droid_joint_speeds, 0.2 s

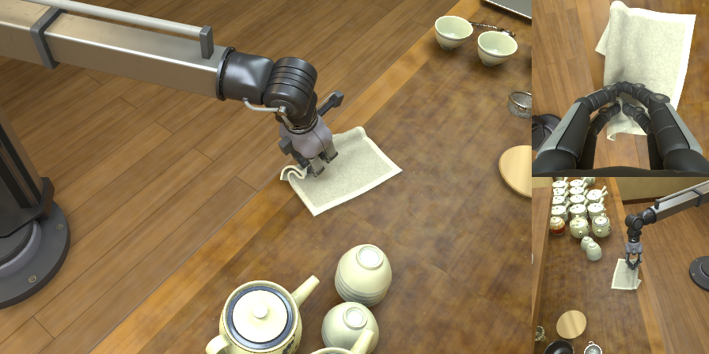R joints -67 274 274 17 -81 30, 396 1011 31, -20 26 -95, 81 59 -2, 0, tips 18 -2 147, 18 7 148, -18 9 148, -18 -7 148. Torso joints 794. Camera 1017 854 791, -61 6 -79, 9 100 1

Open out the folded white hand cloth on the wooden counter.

[0.03, -0.020, -0.020, 0.01, -0.03, 0.06, 1.00, 0.000, 0.000, 0.000, 0.000, 0.000, 0.000, 0.000, 0.000, 0.000, 0.000, 0.000, 0.000, 0.000]
